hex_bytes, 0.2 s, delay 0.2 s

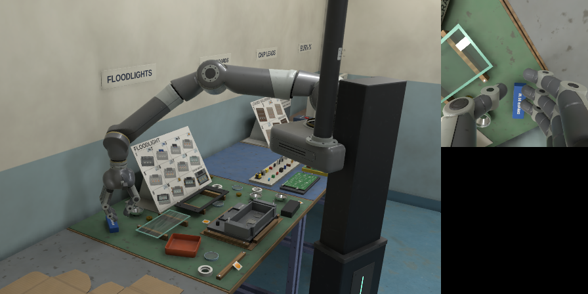R -341 729 1451, -1 100 0, -93 0 -38, 23, tips 0 -24 175, 30 22 178, 0 22 178, -30 22 178. Base. Camera 830, 1 31 95, 100 -4 0

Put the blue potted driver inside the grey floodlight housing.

800800800800800800D928008008008008008008008008008008008008968007FF
